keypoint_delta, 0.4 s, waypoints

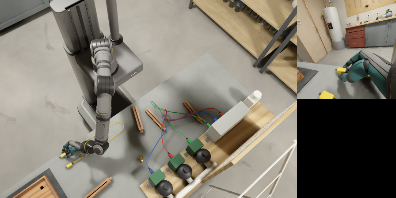R -379 1338 324, -67 54 -50, -60 0 80, 10, tips 13 23 105, 13 54 106, 6 37 62. Base. Camera 1350, 4 90 43, 100 -4 0

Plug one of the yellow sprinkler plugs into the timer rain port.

R499501500495499508507499491t499503500i501492499m500500500 B500500500
